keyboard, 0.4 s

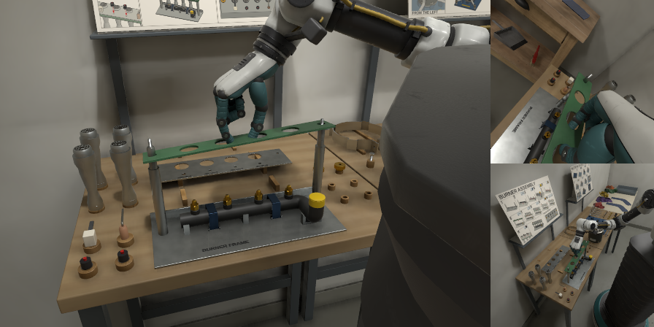R -12 222 562, 1 100 -3, -96 0 -27, 13, tips 14 28 124, 15 65 125, 7 45 63, -10 43 56, -22 41 51. Base. Camera 393, -1 44 90, 100 2 0

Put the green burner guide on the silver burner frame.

> f16 x13
